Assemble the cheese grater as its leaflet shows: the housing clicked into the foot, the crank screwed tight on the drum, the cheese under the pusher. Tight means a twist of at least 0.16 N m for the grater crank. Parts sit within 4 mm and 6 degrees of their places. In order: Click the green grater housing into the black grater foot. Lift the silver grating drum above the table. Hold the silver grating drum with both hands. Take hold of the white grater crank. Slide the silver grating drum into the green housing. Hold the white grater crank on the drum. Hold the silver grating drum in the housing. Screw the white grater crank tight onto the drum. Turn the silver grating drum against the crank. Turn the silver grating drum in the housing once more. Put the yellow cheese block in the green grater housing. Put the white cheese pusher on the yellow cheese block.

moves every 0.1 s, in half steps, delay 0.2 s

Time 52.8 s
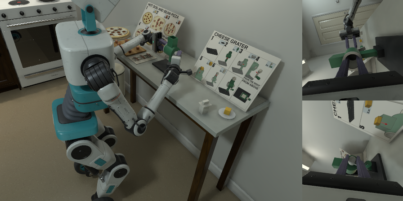C538 R547650557524499597500600501031e489685439 L536650569557500418528594520027e436672586

L502500499558500415490
L500500500532500452500
L500500500502500499500
L502500499470500544500
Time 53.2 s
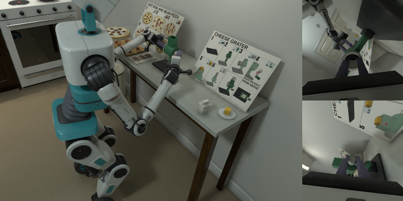C538 R547650557524499597500600501031e489685439 L536650569557500418565561545027e438673584

L502500499449500573500
L500500500439500589500
L498500501437500592500
L500500500436500591500
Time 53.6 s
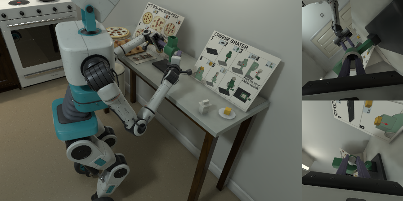C538 R547650557524499597500600501031e489685439 L536650569557500418520597514017e437672586

L500500500436500591500
L499500498436500591500
L500500500437500590500
L500500500437500590500e485490518
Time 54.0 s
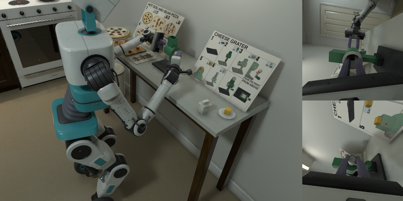C538 R547650557524499597500600501031e489685439 L536650568557500418461588473017e435671588

L500498500436500591500
L500500500437500592500
L502500499437500592500
L501500502436500591500
